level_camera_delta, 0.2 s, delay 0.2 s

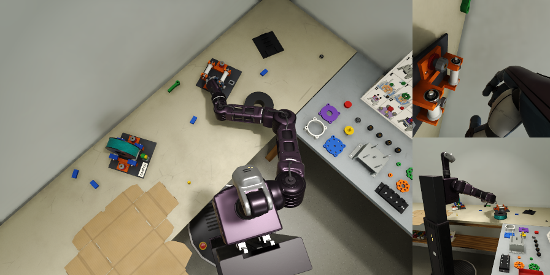R 48 1194 649, 44 40 80, -84 -12 52, 21, tips 13 16 91, 14 63 92, 6 36 63, -8 34 55, -18 33 50. Base. Camera 1305, -1 96 29, 100 1 0

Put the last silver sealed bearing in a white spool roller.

R498499498500500500499t500500500i500500500m500500500r500500500l500500500 B510454531
